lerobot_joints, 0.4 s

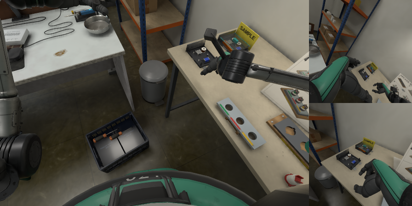R joints 42 71 -61 128 18 -77 128, 473 -269 100, 39 25 -89, 57 -82 1, 19, tips 15 23 124, 16 71 126, 6 44 74, -10 40 66, -21 39 59. L joints 37 13 -5 106 68 -80 47, 517 42 337, -20 -91 -36, -98 19 7, 96, tips 15 12 123, 21 -106 124, 4 -106 125, -13 -107 122, -28 -104 102. Torso joints 285. Base. Camera 106 -10 523, 50 -8 -86, -14 -99 1
{"right_j1.pos": 42.4, "right_j2.pos": 70.8, "right_j3.pos": -61.4, "right_j4.pos": 128.1, "right_j5.pos": 18.4, "right_j6.pos": -77.1, "right_j7.pos": 127.6, "right_grip.pos": 20, "right_thumb_x.pos": 14.9, "right_thumb_y.pos": 22.8, "right_thumb_z.pos": 124.5, "right_index_x.pos": 15.5, "right_index_y.pos": 70.6, "right_index_z.pos": 125.5, "right_middle_x.pos": 6.2, "right_middle_y.pos": 43.8, "right_middle_z.pos": 74.2, "right_ring_x.pos": -9.8, "right_ring_y.pos": 40.0, "right_ring_z.pos": 65.6, "right_little_x.pos": -21.1, "right_little_y.pos": 39.3, "right_little_z.pos": 59.2, "left_j1.pos": 37.3, "left_j2.pos": 13.4, "left_j3.pos": -4.9, "left_j4.pos": 106.3, "left_j5.pos": 68.5, "left_j6.pos": -80.2, "left_j7.pos": 47.3, "left_grip.pos": 100, "left_thumb_x.pos": 15.0, "left_thumb_y.pos": 12.0, "left_thumb_z.pos": 123.1, "left_index_x.pos": 21.1, "left_index_y.pos": -105.7, "left_index_z.pos": 124.2, "left_middle_x.pos": 4.0, "left_middle_y.pos": -106.2, "left_middle_z.pos": 125.3, "left_ring_x.pos": -12.6, "left_ring_y.pos": -106.9, "left_ring_z.pos": 121.5, "left_little_x.pos": -28.1, "left_little_y.pos": -104.4, "left_little_z.pos": 102.2, "t1.pos": 284.9, "forward.pos": 0.0, "left.pos": 0.0, "turn_left.pos": 0.0}

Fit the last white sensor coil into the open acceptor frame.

{"right_j1.pos": 41.5, "right_j2.pos": 72.4, "right_j3.pos": -61.5, "right_j4.pos": 130.1, "right_j5.pos": 17.9, "right_j6.pos": -76.5, "right_j7.pos": 128.2, "right_grip.pos": 20, "right_thumb_x.pos": 15.1, "right_thumb_y.pos": 22.9, "right_thumb_z.pos": 124.5, "right_index_x.pos": 15.4, "right_index_y.pos": 70.7, "right_index_z.pos": 125.5, "right_middle_x.pos": 6.1, "right_middle_y.pos": 43.8, "right_middle_z.pos": 73.5, "right_ring_x.pos": -9.8, "right_ring_y.pos": 39.9, "right_ring_z.pos": 65.6, "right_little_x.pos": -21.6, "right_little_y.pos": 39.4, "right_little_z.pos": 58.6, "left_j1.pos": 37.2, "left_j2.pos": 13.4, "left_j3.pos": -4.9, "left_j4.pos": 106.3, "left_j5.pos": 68.4, "left_j6.pos": -80.2, "left_j7.pos": 47.4, "left_grip.pos": 100, "left_thumb_x.pos": 15.0, "left_thumb_y.pos": 12.0, "left_thumb_z.pos": 123.1, "left_index_x.pos": 21.1, "left_index_y.pos": -105.6, "left_index_z.pos": 124.2, "left_middle_x.pos": 4.0, "left_middle_y.pos": -106.2, "left_middle_z.pos": 125.3, "left_ring_x.pos": -12.6, "left_ring_y.pos": -106.9, "left_ring_z.pos": 121.5, "left_little_x.pos": -28.1, "left_little_y.pos": -104.4, "left_little_z.pos": 102.2, "t1.pos": 284.9, "forward.pos": 0.0, "left.pos": 0.1, "turn_left.pos": 0.0}
